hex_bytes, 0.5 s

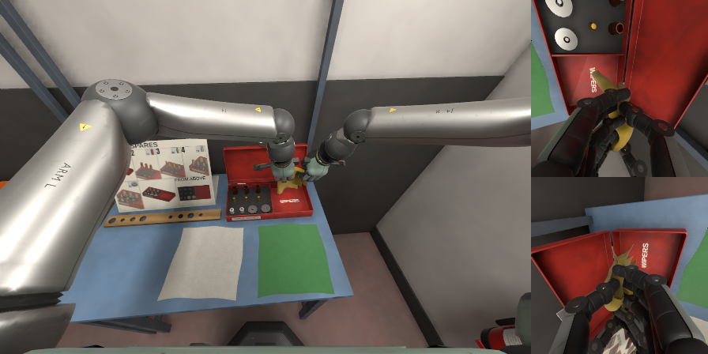R 152 484 501, -21 87 44, 7 46 -89, 1, tips 0 -9 145, 23 -1 145, 0 10 148, -23 1 146. L 69 482 496, 12 87 47, -7 -46 88, 0, tips 0 8 144, 23 6 144, 0 -9 148, -23 4 144. Base. Head 0 45. Camera 672, 0 71 70, 100 0 0

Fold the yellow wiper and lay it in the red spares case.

8057EE812800800800FFF800800800800800800800800800800800800800815811800800800FFF800800800800800800800800800800800800800800800800800
